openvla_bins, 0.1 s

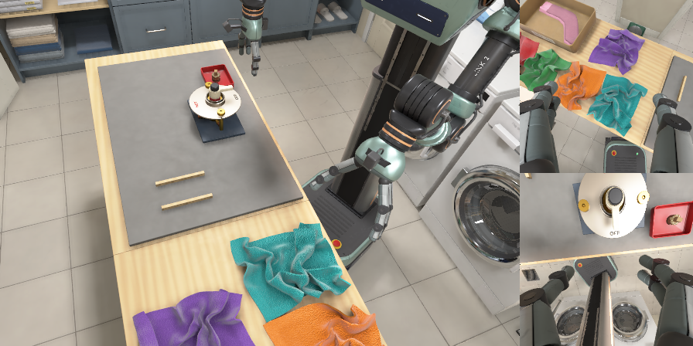R -32 -350 1149, -8 62 78, -29 -76 58, 90, tips 0 -54 146, 12 53 146, -12 52 147. L 165 66 713, -48 80 36, -69 -59 41, 126, tips 0 75 145, 12 -74 147, -12 -74 147. Base. Camera 933, 7 -62 -78

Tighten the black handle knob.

128 128 128 128 128 128 182 128 128 128 128 128 128 128 128 128 128 128 128 128 128 128 255 128 128 128 128 128 128 128 128 128 128 128 128
